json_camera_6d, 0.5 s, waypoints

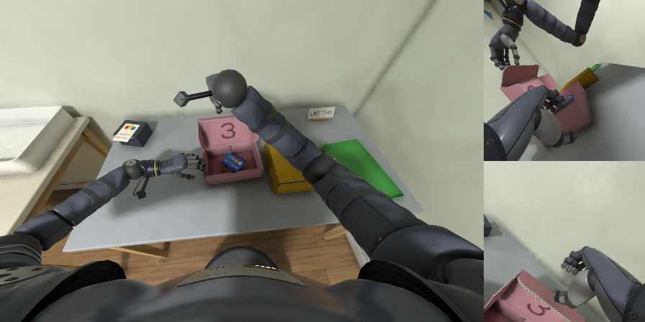R -85 -195 539, -8 23 97, -28 -94 20, 45, tips 15 17 124, 21 77 125, 4 77 125, -13 77 122, -28 79 109. L -180 49 658, 61 31 73, -75 51 42, 52, tips 15 -13 125, 21 -80 125, 4 -81 125, -12 -81 122, -28 -83 109. Base. Head 0 55. Camera 1392, 0 -57 -82
{"right": {"position": [-0.085, -0.195, 0.539], "rotation": [-0.957, 0.254, -0.143, -0.280, -0.938, 0.203], "gripper": 0.045, "thumb": [0.015, 0.017, 0.124], "index": [0.021, 0.077, 0.125], "middle": [0.004, 0.077, 0.125], "ring": [-0.013, 0.077, 0.122], "little": [-0.028, 0.079, 0.109]}, "left": {"position": [-0.180, 0.049, 0.658], "rotation": [0.243, 0.800, -0.549, -0.751, 0.514, 0.416], "gripper": 0.052, "thumb": [0.015, -0.013, 0.125], "index": [0.021, -0.080, 0.125], "middle": [0.004, -0.081, 0.125], "ring": [-0.012, -0.081, 0.122], "little": [-0.028, -0.083, 0.109]}, "base": [0.000, 0.000, 0.000], "head": [0.000, 0.960]}

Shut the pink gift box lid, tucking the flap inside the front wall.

{"right": {"position": [-0.089, -0.205, 0.556], "rotation": [-0.960, 0.230, -0.160, -0.269, -0.914, 0.302], "gripper": 0.045, "thumb": [0.015, 0.017, 0.124], "index": [0.021, 0.078, 0.125], "middle": [0.004, 0.076, 0.125], "ring": [-0.013, 0.077, 0.122], "little": [-0.028, 0.079, 0.109]}, "left": {"position": [-0.182, 0.055, 0.665], "rotation": [0.245, 0.795, -0.555, -0.763, 0.511, 0.396], "gripper": 0.037, "thumb": [0.015, -0.014, 0.125], "index": [0.021, -0.076, 0.126], "middle": [0.003, -0.072, 0.123], "ring": [-0.013, -0.081, 0.122], "little": [-0.027, -0.082, 0.109]}, "base": [0.000, 0.000, 0.000], "head": [-0.001, 0.960]}
